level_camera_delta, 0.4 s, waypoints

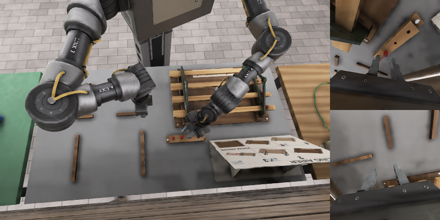R -83 772 298, -1 100 0, -7 0 100, 48. L 118 844 209, -37 91 -20, 49 1 -87, 28. Base. Camera 920, 2 93 36, 100 -2 0

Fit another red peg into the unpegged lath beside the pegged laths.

R500500500 L488532491499500500500 B500500500
